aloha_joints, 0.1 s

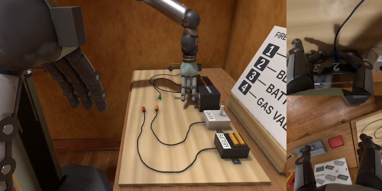R joints -36 132 20 107 -57 25 45, 498 -407 315, 0 0 -100, 0 100 0, 126, tips 0 -75 145, 23 74 147, 0 74 147, -23 74 147. L joints 75 31 -105 58 -62 -1 33, 624 295 43, 4 1 -100, -7 100 0, 11, tips 0 17 128, 23 -89 140, 0 -11 130, -23 -79 145. Torso joints 827. Base. Camera 653 -558 452, -25 85 -46, 96 27 -3
[1.307, 0.538, -1.834, 1.009, -1.077, -0.014, 0.579, 0.09, 0.000, 0.017, 0.128, 0.023, -0.089, 0.140, 0.000, -0.011, 0.130, -0.023, -0.079, 0.145, -0.636, 2.312, 0.347, 1.860, -0.990, 0.431, 0.787, 1.00, 0.000, -0.075, 0.145, 0.023, 0.074, 0.147, 0.000, 0.074, 0.147, -0.023, 0.074, 0.147, 0.827, 0.000, 0.000, 0.000]

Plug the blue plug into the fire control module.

[1.343, 0.621, -1.828, 1.180, -1.102, -0.055, 0.557, 0.19, 0.000, 0.023, 0.128, 0.023, -0.094, 0.137, 0.000, -0.020, 0.130, -0.023, -0.090, 0.139, -0.635, 2.311, 0.347, 1.863, -0.990, 0.430, 0.788, 1.00, 0.000, -0.075, 0.145, 0.023, 0.074, 0.147, 0.000, 0.074, 0.147, -0.023, 0.074, 0.147, 0.827, 0.000, 0.000, 0.000]
